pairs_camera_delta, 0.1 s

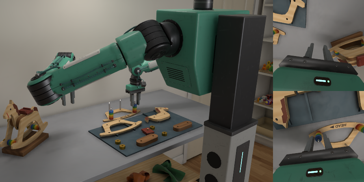R -8 74 1753, -2 95 31, -77 18 -61, 34. L -331 53 1436, -1 95 31, -77 19 -61, 34. Base. Camera 673, 2 -95 -31

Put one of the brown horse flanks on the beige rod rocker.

R: position x=+16 y=-2 z=-29 rotation rx=-0.1 ry=+1.9 rz=+0.5 | L: position x=+0 y=+0 z=+0 | base forward=+0 left=+0 turn_left=+0.0
